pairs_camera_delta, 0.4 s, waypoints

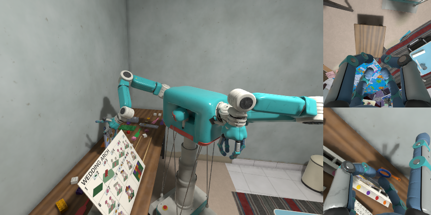R -375 157 999, -75 59 32, 14 -32 94, 10, tips 0 -12 112, 84 0 118, 0 12 111, -75 0 122. L 262 176 578, -3 94 33, -1 -33 94, 23, tips 0 18 123, 18 0 123, 0 -18 123, -18 0 123. Base. Camera 710, 3 -94 -33

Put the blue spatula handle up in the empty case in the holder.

R: position x=+0 y=+0 z=+0 rotation rx=+0.0 ry=-0.3 rz=+0.9 grip=+8 thumb thumb_x=+0 thumb_y=-5 thumb_z=+0 index index_x=+1 index_y=+0 index_z=+0 middle middle_x=+0 middle_y=+5 middle_z=+0 ring ring_x=+0 ring_y=+0 ring_z=+0 | L: position x=+0 y=+0 z=+0 rotation rx=+0.0 ry=-0.7 rz=-0.3 grip=-1 thumb thumb_x=+0 thumb_y=+0 thumb_z=+0 index index_x=+0 index_y=+0 index_z=+0 middle middle_x=+0 middle_y=+0 middle_z=+0 ring ring_x=+0 ring_y=+0 ring_z=+0 | base forward=+0 left=+0 turn_left=+0.0
